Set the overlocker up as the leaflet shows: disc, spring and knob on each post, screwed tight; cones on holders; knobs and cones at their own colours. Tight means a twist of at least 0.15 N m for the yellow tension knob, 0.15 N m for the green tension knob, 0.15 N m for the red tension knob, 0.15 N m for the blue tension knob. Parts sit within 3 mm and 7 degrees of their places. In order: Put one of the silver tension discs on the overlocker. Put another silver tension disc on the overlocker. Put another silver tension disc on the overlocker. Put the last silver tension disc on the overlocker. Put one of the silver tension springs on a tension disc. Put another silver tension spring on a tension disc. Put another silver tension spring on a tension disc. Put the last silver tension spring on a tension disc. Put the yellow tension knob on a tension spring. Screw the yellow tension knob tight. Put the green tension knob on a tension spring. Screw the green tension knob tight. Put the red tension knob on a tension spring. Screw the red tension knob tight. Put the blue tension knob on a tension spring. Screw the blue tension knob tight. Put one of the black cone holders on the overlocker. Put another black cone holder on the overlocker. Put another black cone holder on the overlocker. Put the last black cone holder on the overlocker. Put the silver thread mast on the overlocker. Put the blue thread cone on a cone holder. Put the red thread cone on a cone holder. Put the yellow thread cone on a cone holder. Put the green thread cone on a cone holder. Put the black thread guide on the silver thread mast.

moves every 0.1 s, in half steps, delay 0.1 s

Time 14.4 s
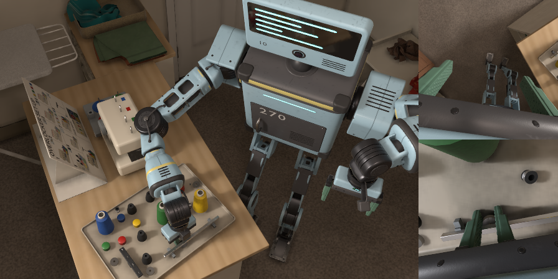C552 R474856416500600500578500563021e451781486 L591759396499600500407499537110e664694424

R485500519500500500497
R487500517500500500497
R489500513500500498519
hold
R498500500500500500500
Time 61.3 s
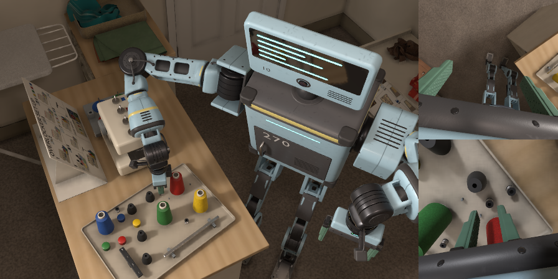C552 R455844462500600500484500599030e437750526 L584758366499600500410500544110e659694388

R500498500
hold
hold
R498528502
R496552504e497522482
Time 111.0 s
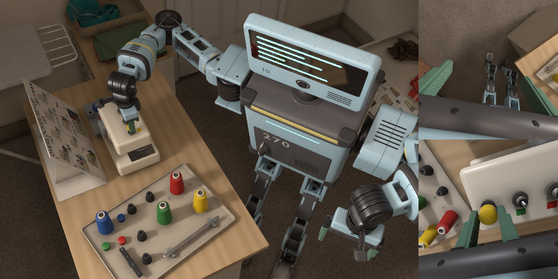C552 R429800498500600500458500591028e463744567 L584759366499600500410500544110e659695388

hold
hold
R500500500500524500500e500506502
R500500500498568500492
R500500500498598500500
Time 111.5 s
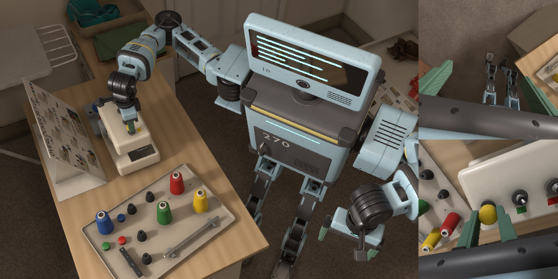C552 R429800498500600500470500596027e463744567 L584758366499600500410499544110e659694388

R500500500498608500500e500500498
R500500500498608500500
R500500500498608500500
R500500500498608500500e502500502
R500500500498610500500
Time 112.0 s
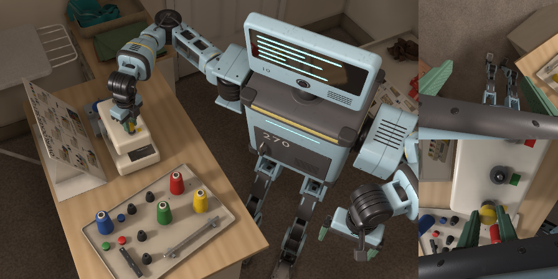C552 R429800498500600501564499577027e463743567 L584759366499600500410500544110e659694388

R500500500498610500500
R500500500498610500500e502500502
R500500500500608500500
R500500500500608500500
R500500500500608500500e500498500
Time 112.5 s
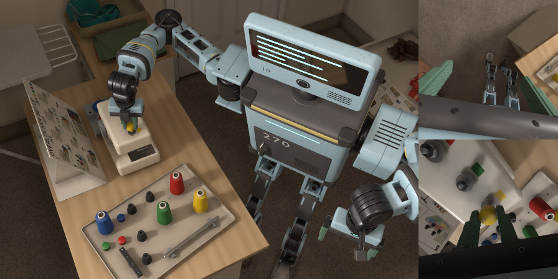C552 R429800498500600500599500487027e463743567 L584759366499600500410500544110e659694388

R500500500500608500500
R500500500500610500500e500500500
R500500500498610500500
R500500500498608500500e502498502
R500500500498608500500
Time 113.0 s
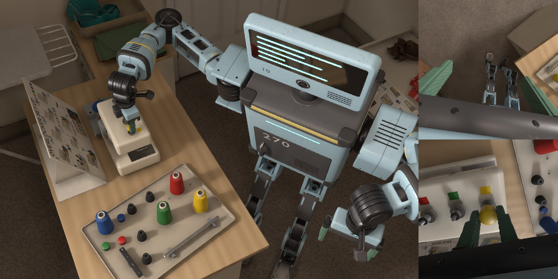C552 R429800498500600500532500405027e463742567 L584759366499600500410499544110e659694388

R500500500498608498500e500500500
R500500500498608498500
R500500500498608500500e500500498
R500500500500610500500
R500500500498610500500
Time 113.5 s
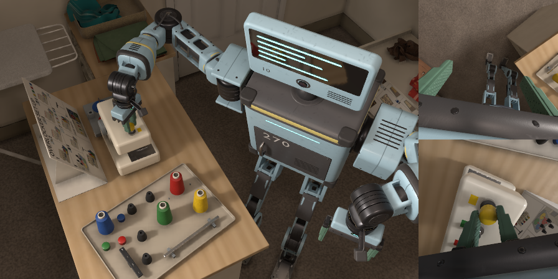C552 R429800498500600500445500416027e463742567 L584759366500600500410500544110e659694388

R500500500498608500500e502500502
R500500500500608500500
R500500500500608500500
R500500500498586500500e500500498
R500500500500542500500
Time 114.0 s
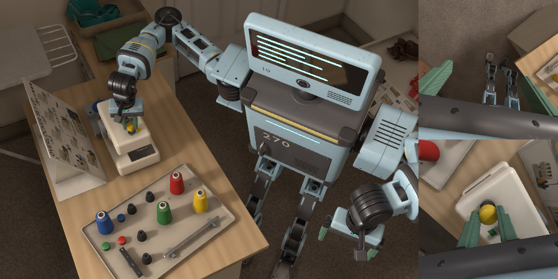C552 R429800498500600500400500500027e463741567 L584759366499600500410500544110e659694388

hold
hold
R500500500500500500515
R500500500500500500509
hold
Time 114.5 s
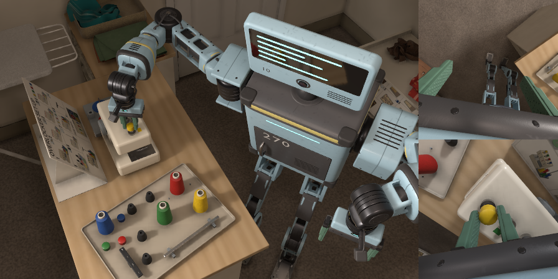C552 R429800498500600500401500511036e463741567 L584759366499600500410500544110e659694388

hold
R500500500500492500500
R500500500500454500500
R500500500500416500500
R500500500500396500500e500506500
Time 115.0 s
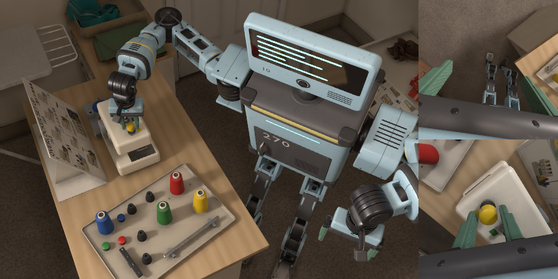C552 R429800498500600500401500488036e463741567 L584759366499600500410500544110e659694388

R500500500500392500500
R500500500500390500500
R500500500500392502500e500504500
R500500500500392502500
R500500500500392500500
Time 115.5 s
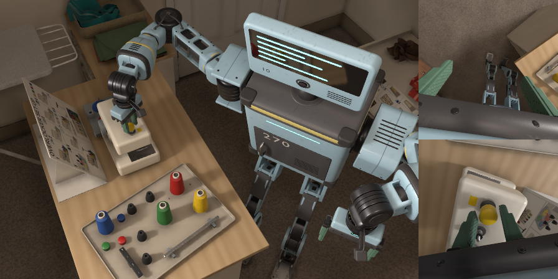C552 R429800497500600500457500410036e463742567 L584758366499600500410499544110e659694388

R500500500502392500500e500502502
R500500500500390500500
R500500500500390500500e500506500
R500500500500392500500
R500500500500392502500
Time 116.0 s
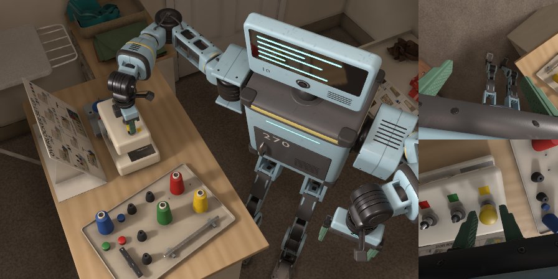C552 R429800498500600500553500415036e463742567 L584759366500600500410500544110e659694388

R500500500500392502500e500502500
R500500500500390500500
R500500500500390500500e498510498
R500500500502392500500
R500500500500392500500
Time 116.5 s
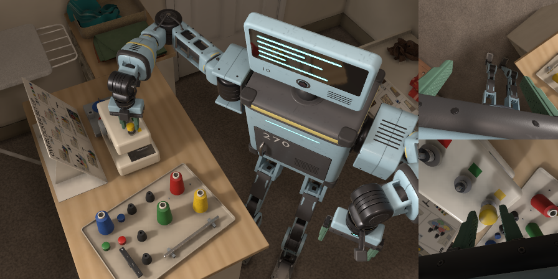C552 R429800498500600500600500500036e463743567 L584759366499600500410499544110e659694388

R500500500500390500500
R500500500500392502500e500506500
R500500500500392502500
R500500500500392500500
R500500500502392500500e500504502
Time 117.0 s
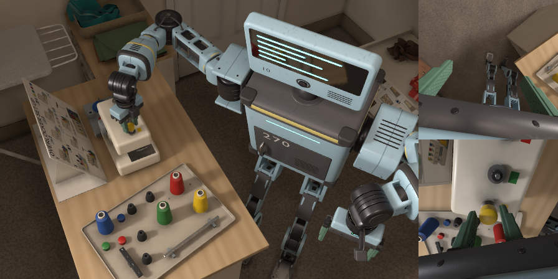C552 R429800497500600500553500585036e463744567 L584759366499600500410500544110e659694388

R500500500502392500500
R500500500500390500500
R500500500500398500500e500502500
R500500500500436500500
hold
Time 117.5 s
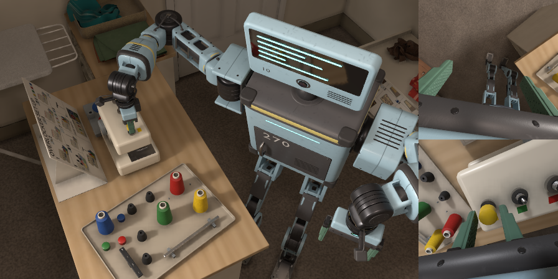C552 R430800497500600500462500592036e463744567 L584759366499600500410500544110e659694388

hold
R500500500500500500492
hold
R500500500500500500492
hold
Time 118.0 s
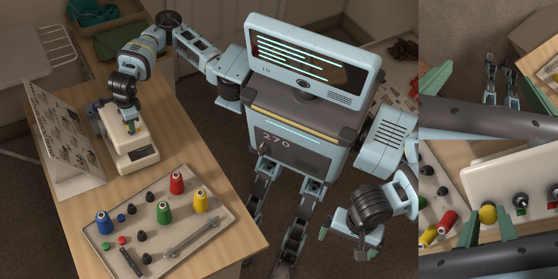C552 R429800497500600500458500591028e463744567 L584759366499600500410500544110e659694388

R500500500500508500492
R500500500500546500500
R500500500500586500500e500500500
R500500500500604500500
R500500500500608500500
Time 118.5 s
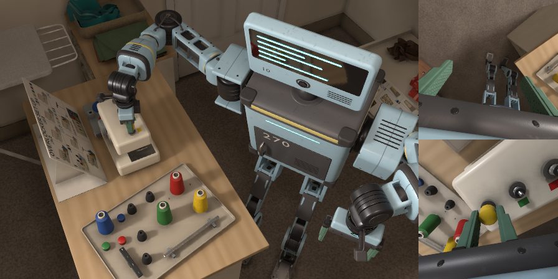C552 R429800498500600500499500600027e463744567 L584759366500600500410500544110e659694388

R500500500500610500500e500500500
R500500500498608500500
R500500500498608500500
R500500500498608500500e500502500
R500500500498608500500
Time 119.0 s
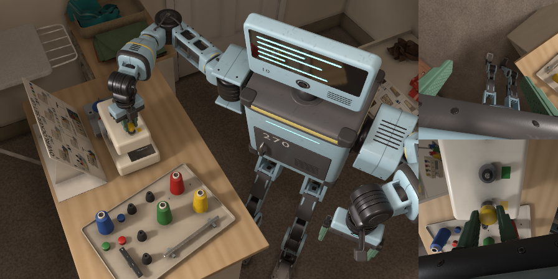C552 R429800498500600500589500546027e463744567 L584758366499600500410499544110e659694388

R500500500498608500500
R500500500500610500500e500498500
R500500500500610500500
R500500500500608500500
R500500500500608500500e500500500
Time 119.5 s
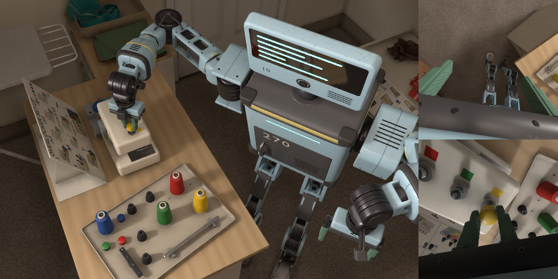C552 R429800498500600500591500458027e463743567 L584759366499600500410500544110e659694388

R500500500500610500500
R500500500498610500500
R500502500498608500500e500500498
R500502500498608498500
R500502500498608498500
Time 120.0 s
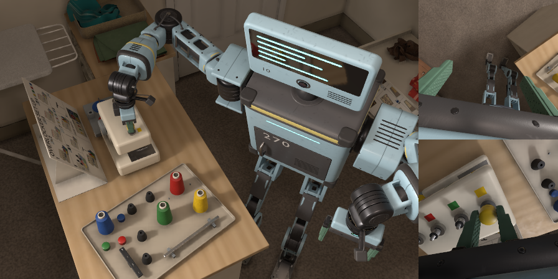C552 R429800498500600500503500400027e463742567 L584759366499600500410499544110e659694388

R500502500498608500500e500498498
R500502500500610500500
R500502500498610500500e500502500
R500502500498608500500
R500502500498608500500
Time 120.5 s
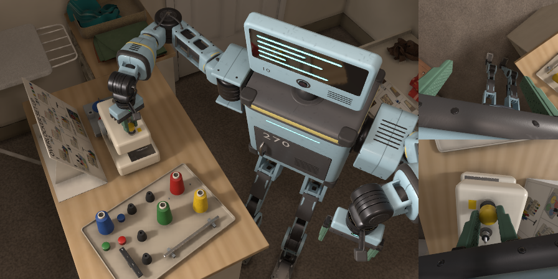C552 R429800498500600500423500436027e463742567 L584758366499600500410499544110e659694388

R500502500498610500500e502498500
R500502500498602500500
R500502500500564500500
hold
R500502500500504500500
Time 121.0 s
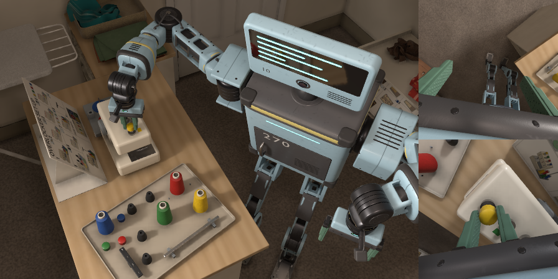C552 R429800498500600500401500510027e463741567 L584759366499600500410500544110e659694388

hold
hold
R500502500500498500514
R500502500500498500509
R500500500
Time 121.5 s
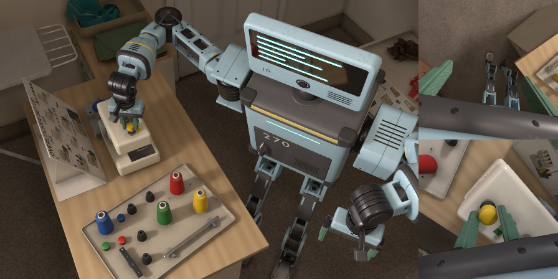C552 R429801498500600500401500511039e463741567 L584759366499600500410499544110e659694388

hold
R500500500500492500500
R500500500500456500500
R500500500500416500500e500506502
R500500500500396500500
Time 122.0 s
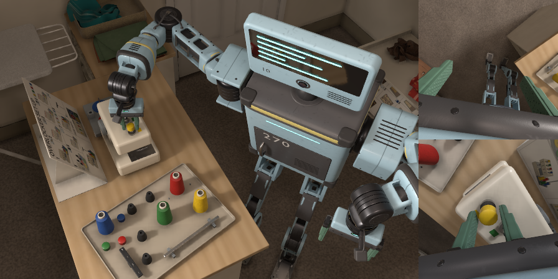C552 R430801498500600500401500488036e463741567 L584759366499600500410499544110e659694388

R500500500500392500500e500506500
R500500500500390500500
R500500500500390502500
R500500500500390502500e500504500
R500500500500392500500
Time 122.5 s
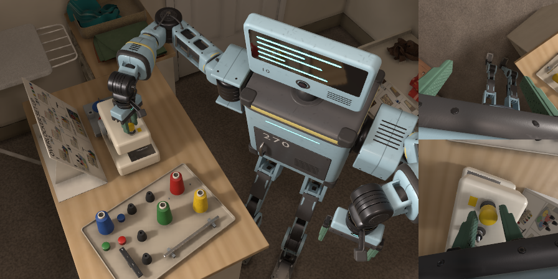C552 R430801498500600500457500410036e463742567 L584758366499600500410500544110e659695388

R498500500500392500500
R500500500500392502500e500504500
R500500500500392502500
R500500500500390500500
R500500500502390500500e498504498
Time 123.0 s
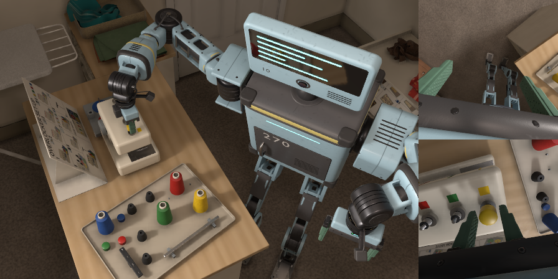C552 R429801498500600500553500415036e463743567 L584758366499600500410499544110e659694388

R500500500500390500500
R500500500500392500500
R500500500500392502500e500504500
R500500500500392502500
R500500500500392500500
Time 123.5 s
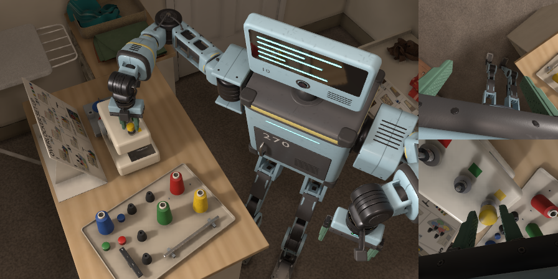C552 R429800497500600500599500511036e463743567 L584758366499600500410499544110e659694388

R500500500502392500500e498504500
R500500500502392500500
R500500500500390500500e500506500
R500500500500390500500
R500500500500392500500
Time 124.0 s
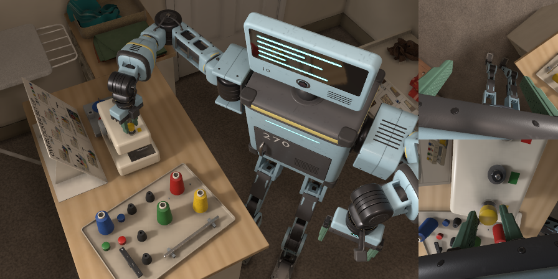C552 R429801498500600500552500585036e463744567 L584759366500600500410500544110e659694388

R500500500500392500500e500504502
R500500500500392500500
R500500500500400502500
R500502500502436500500
R500500500502476500500
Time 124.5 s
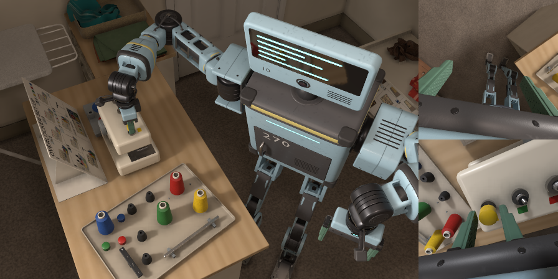C552 R429801498500600500462500592036e463744567 L584759366499600500410500544110e659694388

R500500500500496500500
R500500500500500500492
hold
hold
R500500500500500500492
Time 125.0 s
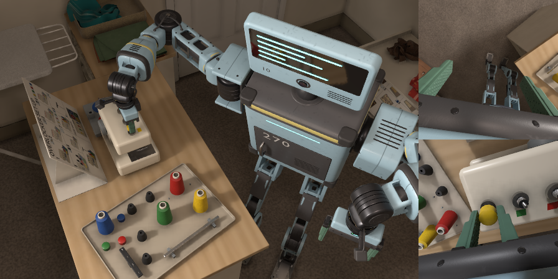C552 R429801498500600501457500590028e462744567 L584759366499600500410500544110e659694388

hold
hold
R500500500498508500500
R500500500498546500500e502506502
R500500500498586500500
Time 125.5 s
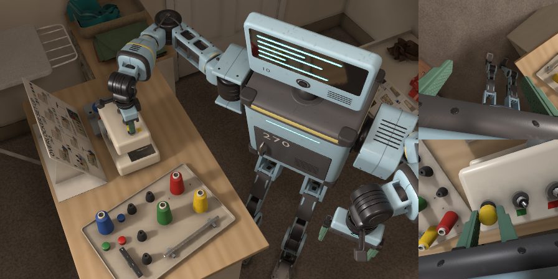C552 R429801498500600500463500593027e463744567 L584759366499600500410500544110e659694388

R500500500498604500500
R500498500498608500500e500500498
R500498500498608500500
R500498500498610500500
R500498500498610500500e502500502
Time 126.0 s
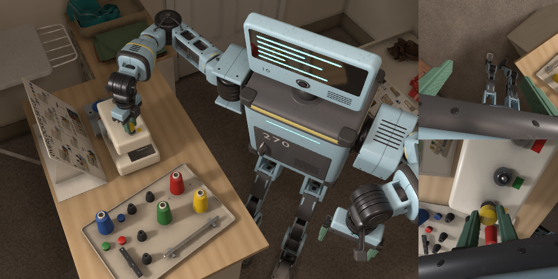C552 R429801498500600501555499583027e463744567 L584759366499600500410500544110e659694388

R500498500498608500500
R500498500498608500500
R500498500498608500500e502500502
R500498500500610500500
R500498500500608500500
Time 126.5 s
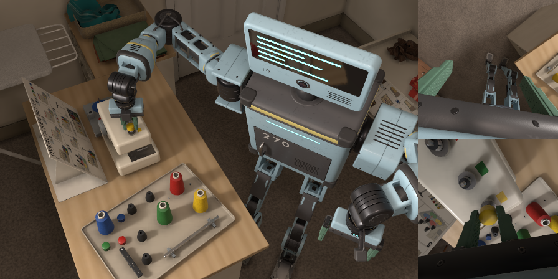C552 R429801498500600500600500498027e463743567 L584759366499600500410500544110e659694388

R500498500500608500500e500500502
R500498500500608500500
R500498500498610500500
R500498500498610500500e502500500
R500498500500608500500
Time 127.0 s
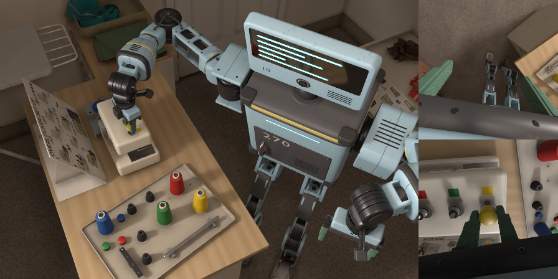C552 R429801498500600500542500409027e463743567 L584759366500600500410500544110e659694388

R500498500500608500500
R500498500498610500500e500498500
R500498500498610500500
R500498500498608500500
R500498500498608500500e502498500
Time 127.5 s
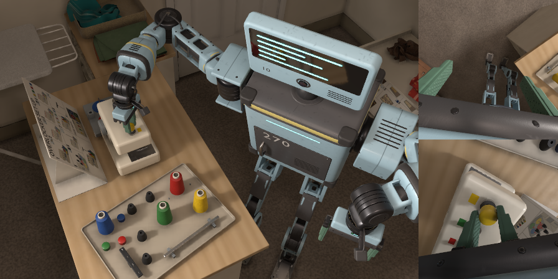C552 R429801498500600500455500411027e463742567 L584758366499600500410500544110e659694388

R500498500498610500500
R500498500500612498500e500504502
R500498500500612500500
R500498500500604500500
R500498500500566500500
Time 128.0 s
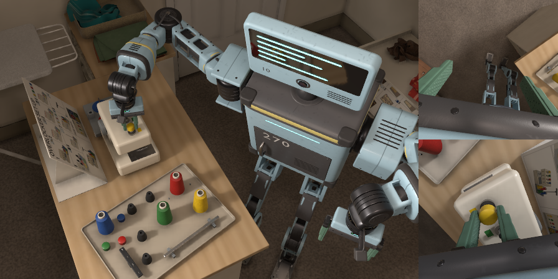C552 R429801498500600500401500490028e463742567 L584758366499600500410500544110e659694388

R500500500500526500500
hold
hold
R500500500500502500514
R500500500500500500509
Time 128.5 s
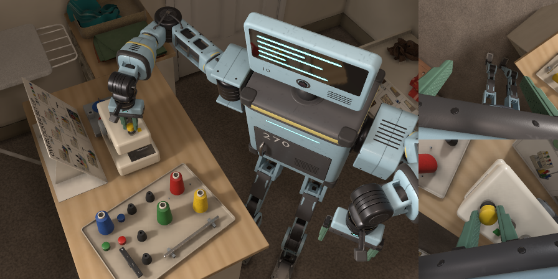C552 R429801497500600500400500510037e463741567 L584759366499600500410500544110e659694388

R500500500500500500500
hold
hold
hold
R500474500e500504500
R500454494e496508498
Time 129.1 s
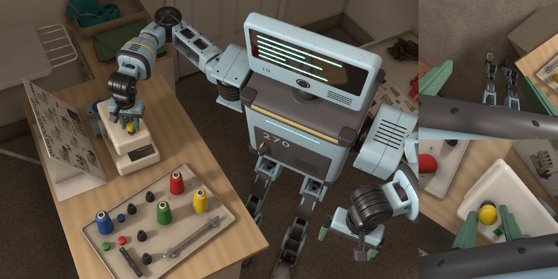C552 R430800498500600501400500510036e463741567 L584759366499600500410500544110e659694388

R494464470500496500500
R488488443500490500500
R482514413500482500500
R477532393500476500500
R476542383500474500500
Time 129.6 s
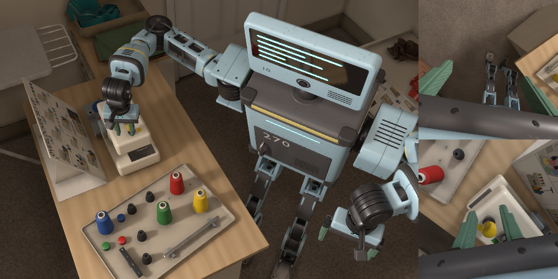C552 R426797480500600500400500498036e450745553 L584759366500600500410500544110e659694388

R476546381500472500500
R476548381500472500500
R476550381498472502500
R476550381498474502500
R476550383500474500500e476532383
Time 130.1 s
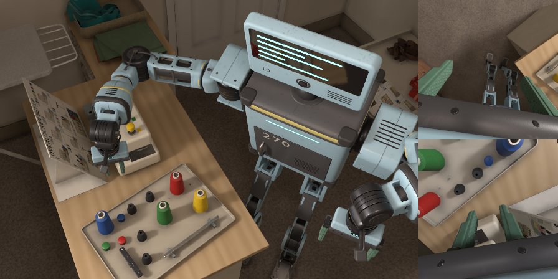C552 R419810448500600500404500473036e437755523 L584759366500600500410500544110e659694388

R476552383500472500500
R474554381498472502500
R476560385498472502500
R477568393498472502500
R480580415500474502500
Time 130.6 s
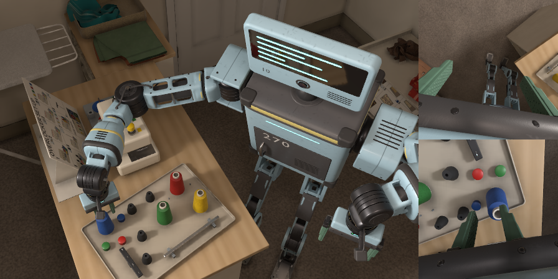C552 R414824420501600500413501451036e436762497 L584759366500600500410500544110e659694388

R486590437500476502500
R490582465498482502500
R493562486498488502500
R494534498
hold
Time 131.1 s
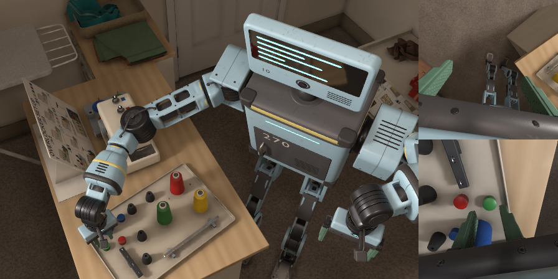C552 R412844409501600501422501437036e442772477 L584759366500600500410500544110e659694388

hold
hold
R498520502
R498540502
R498546502
R498538500
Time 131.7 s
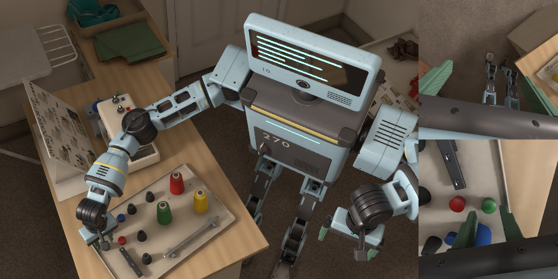C552 R411848409500600500422501437036e443774476 L584759366499600500410500544110e659695388

R498530502
R500524500
R498512500
R500504500
hold
